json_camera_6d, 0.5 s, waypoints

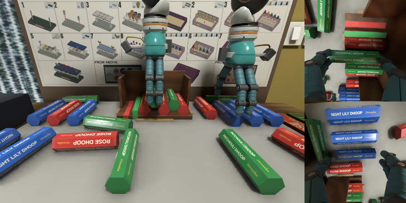R 212 -8 375, 0 93 36, -1 36 -93, 120, tips 0 -69 146, 12 68 147, -12 68 147. L 6 -30 381, 0 93 36, 2 -36 93, 110, tips 0 63 146, 12 -64 147, -12 -63 147. Base. Head 0 21. Camera 192, 0 -94 -35
{"right": {"position": [0.212, -0.008, 0.375], "rotation": [1.000, -0.001, -0.006, -0.005, 0.359, -0.933], "gripper": 0.120, "thumb": [0.000, -0.069, 0.146], "index": [0.012, 0.068, 0.147], "middle": [-0.012, 0.068, 0.147]}, "left": {"position": [0.006, -0.030, 0.381], "rotation": [-1.000, -0.005, 0.015, 0.016, -0.358, 0.934], "gripper": 0.110, "thumb": [0.000, 0.063, 0.146], "index": [0.012, -0.064, 0.147], "middle": [-0.012, -0.063, 0.147]}, "base": [0.000, 0.000, 0.000], "head": [0.001, 0.361]}

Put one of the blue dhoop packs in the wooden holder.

{"right": {"position": [0.213, 0.017, 0.384], "rotation": [1.000, 0.000, 0.000, 0.000, 0.358, -0.934], "gripper": 0.111, "thumb": [0.000, -0.061, 0.146], "index": [0.012, 0.061, 0.147], "middle": [-0.012, 0.061, 0.147]}, "left": {"position": [0.006, -0.014, 0.390], "rotation": [-1.000, -0.005, 0.015, 0.016, -0.359, 0.933], "gripper": 0.095, "thumb": [0.000, 0.058, 0.147], "index": [0.012, -0.060, 0.148], "middle": [-0.012, -0.059, 0.148]}, "base": [0.000, 0.000, 0.000], "head": [0.000, 0.358]}
